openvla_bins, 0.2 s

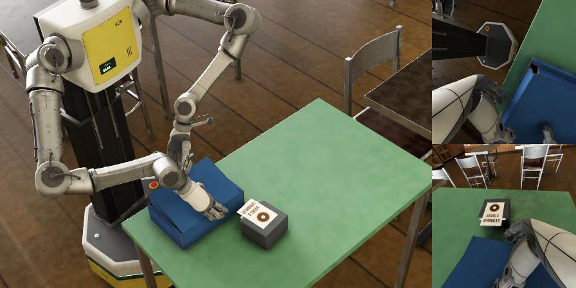R -13 182 1900, 29 11 95, 61 74 -27, 104, tips 9 -10 133, 25 113 135, 7 112 135, -12 106 133. L -122 95 1965, 1 97 -25, 37 -23 -90, 62, tips 12 -8 134, 25 -87 136, 6 -87 135, -11 -88 131. Base. Camera 1536, -8 -72 -69

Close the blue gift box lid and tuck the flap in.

129 128 127 128 128 128 231 129 134 129 128 122 129 128 123 128 128 128 128 133 138 131 131 126 129 143 128 127 128 128 128 128 128 128 128 128 128 128 128 128 128
